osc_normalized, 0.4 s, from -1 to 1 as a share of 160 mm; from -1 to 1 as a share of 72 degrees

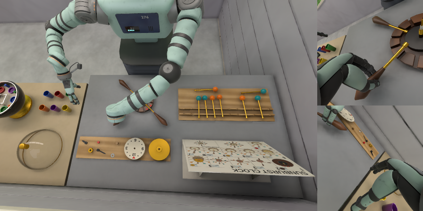R 380 -364 840, 0 -1 -100, 99 11 0, 81, tips 13 -10 103, 18 89 104, 3 90 105. L 477 -115 784, 15 17 -97, 67 71 22, 12, tips 13 -27 104, 20 -51 105, 6 -52 106. Base. Camera 731 146 1619, -35 -7 -93, -4 100 -6

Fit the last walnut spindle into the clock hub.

[0.000, 0.000, 0.000, 0.000, 0.000, 0.000, -1.00, 0.000, 0.000, 0.000, 0.000, 0.000, 0.000, 0.000, 0.000, 0.000, 0.002, 0.002, -0.006, -0.003, -0.001, 0.006, 1.00, 0.000, 0.000, 0.000, 0.000, 0.000, 0.000, 0.000, 0.000, 0.000, 0.000, 0.000, 0.000]
